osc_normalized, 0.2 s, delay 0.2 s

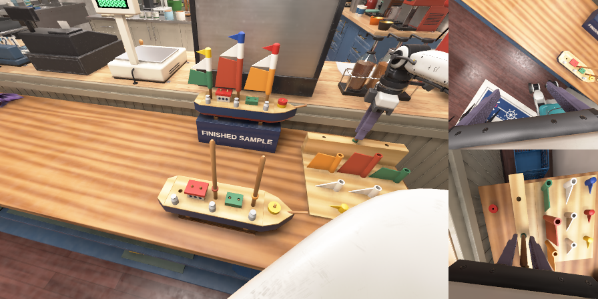R 319 -745 122, 0 0 -100, -50 86 0, 32. L 433 270 516, 0 0 -100, 0 -100 0, 128. Base. Head -32 44. Camera 139 -44 546, 61 -38 -69, -53 -85 0

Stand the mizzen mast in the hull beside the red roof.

[0.000, 0.000, 0.000, 0.000, 0.000, 0.000, 1.00, 0.000, 0.000, 0.000, 0.000, 0.000, 0.000, -1.00, 0.000, 0.000, 0.000, 0.000, 0.000]
